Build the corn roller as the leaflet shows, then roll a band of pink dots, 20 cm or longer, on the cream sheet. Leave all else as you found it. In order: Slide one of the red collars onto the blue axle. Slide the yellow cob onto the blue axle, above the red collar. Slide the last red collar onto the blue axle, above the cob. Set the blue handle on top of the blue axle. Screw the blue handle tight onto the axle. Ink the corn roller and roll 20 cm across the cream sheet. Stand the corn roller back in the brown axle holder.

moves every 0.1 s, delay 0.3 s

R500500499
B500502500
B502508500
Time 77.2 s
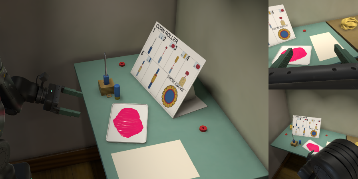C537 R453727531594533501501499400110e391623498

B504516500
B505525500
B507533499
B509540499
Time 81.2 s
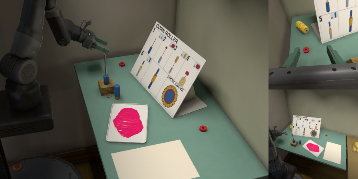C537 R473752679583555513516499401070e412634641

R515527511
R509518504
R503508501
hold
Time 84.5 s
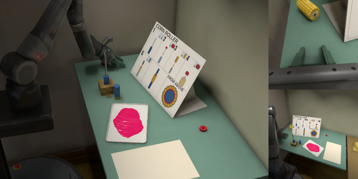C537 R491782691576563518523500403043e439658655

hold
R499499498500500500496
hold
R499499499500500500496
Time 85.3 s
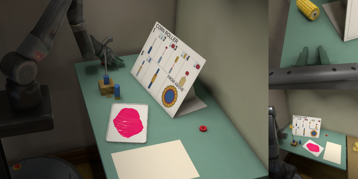C537 R491782691575563518523500403027e439658655

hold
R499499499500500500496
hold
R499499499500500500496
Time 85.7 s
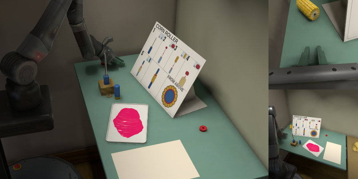C537 R491782691575563518523500403019e439658655

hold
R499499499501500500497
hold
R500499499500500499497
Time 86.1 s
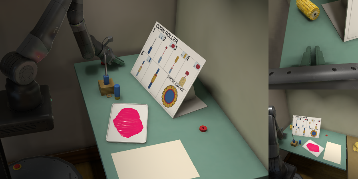C537 R491782691575563518523500403011e439658655

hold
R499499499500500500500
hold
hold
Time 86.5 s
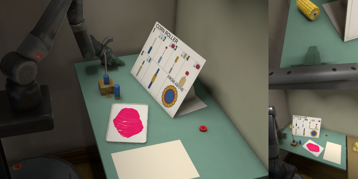C537 R491782691575563518523500403000e439658655

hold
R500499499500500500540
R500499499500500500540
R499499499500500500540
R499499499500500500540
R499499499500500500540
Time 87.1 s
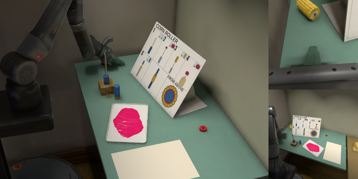C537 R491782691575563518523500403000e439658655

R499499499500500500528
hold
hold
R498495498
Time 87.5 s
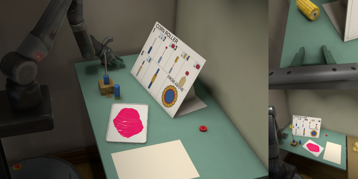C537 R491782691575563518523500403054e439658655

R496490498
R490483497
R482475497501499500500
R473470497501497500500
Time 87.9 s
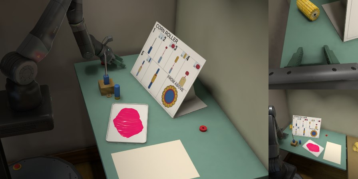C537 R490781691575563518523500403054e438658655

R465471498500494500500
R459475500499492501500
R455480501499491501500
R459491502500492501500
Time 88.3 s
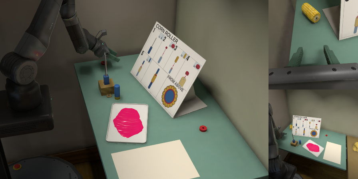C537 R481771690575563521527500404054e430649651

R469507504500494501500
R483517505500497500500
R496517504
R502511501
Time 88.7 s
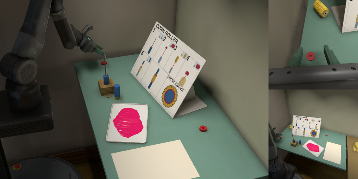C537 R462766692570565530539500408054e418641649

R502504499
hold
hold
R503507502500499500500
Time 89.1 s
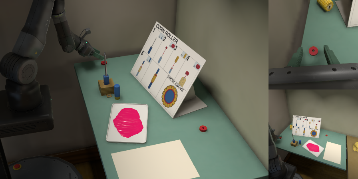C537 R461771693571564530540500408054e420645654

R506515503
R508520504
R508520504
R507517503
R504511501
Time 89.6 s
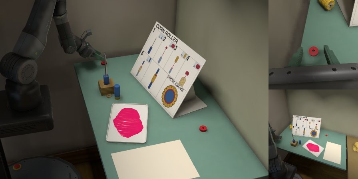C537 R463775694570564531540499409054e425650657

R502505500
hold
hold
R499499499500500501496
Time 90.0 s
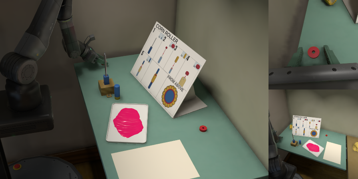C537 R466782696570564531540500408054e428655660

hold
hold
hold
R500499499501500499496
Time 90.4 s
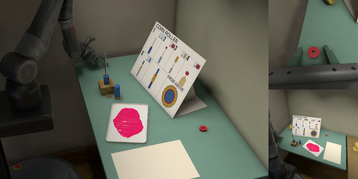C537 R466782696570565531540500409054e429655660

R499499499501500500496
R499499498500500500496
R500499499500500500496
R500500499500500500496
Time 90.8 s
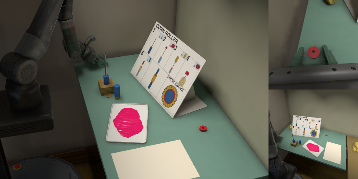C537 R466782696570564531540500409048e429655660

R500499499500500500496
R499499499500500500496
R499499499500500500496
R499499499500500500496
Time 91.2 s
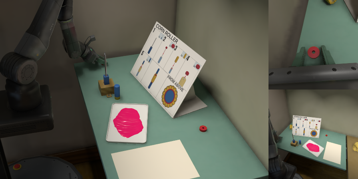C537 R466782696570565531540500409038e429655660

R500499499500500500496
R500499499500500500496
hold
R499499499500500500496
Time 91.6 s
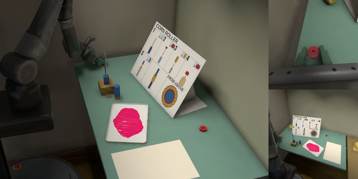C537 R466782696570565531540500409032e429655660

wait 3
R500492498
R500483496501500499500
R500472488502502498500
R501464480502506496500
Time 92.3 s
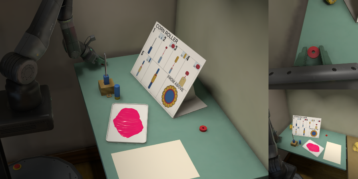C537 R466782696570565531540500409031e429655660

R502458471500512493500
R503457464498518491500
R503458459496522490500
R503459456495525490500
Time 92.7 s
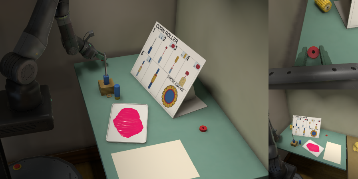C537 R466769690574561528535500406031e421643651

R502460454495527492500
R500462453497529495500
R499465455499531498500
R498469458501531501500
